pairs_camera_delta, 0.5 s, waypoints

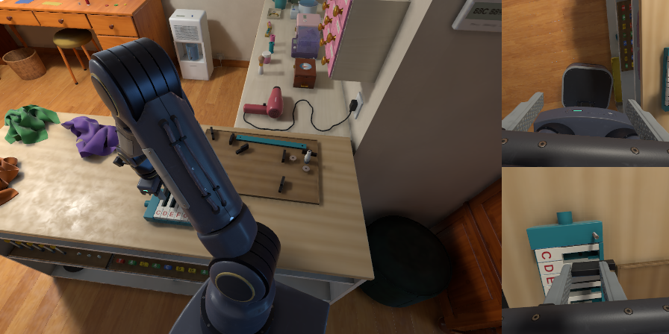R -281 76 796, 1 55 84, 12 -83 54, 36. L -390 196 304, 0 62 78, 37 -73 58, 110. Base. Head -68 52. Camera 1535, 0 -62 -79

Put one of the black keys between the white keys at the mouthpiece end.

R: position x=-6 y=+15 z=-3 rotation rx=+0.3 ry=+0.0 rz=+0.2 grip=-36 | L: position x=+0 y=+0 z=+0 rotation rx=+0.1 ry=+0.0 rz=+0.0 | base forward=+0 left=+0 turn_left=+0.0
